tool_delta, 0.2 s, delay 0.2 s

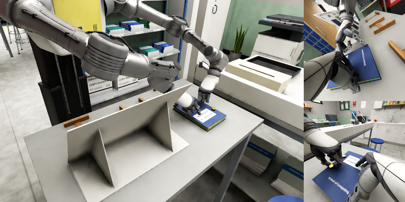R 199 527 757, 29 85 44, 81 3 -59, 73, tips 9 -11 132, 16 110 135, 7 47 81, -11 43 72. L 281 538 824, 0 100 -3, 52 3 85, 3, tips 17 -36 121, 19 -64 123, 7 -47 77, -11 -43 68. Base. Camera 565, 2 55 84, 100 -4 0

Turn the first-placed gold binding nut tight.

R493498510501499499485t501505501i497487502m500500500r501500500 L501499500501504587497t500499500i500502500m500500499r500500499 B500500500
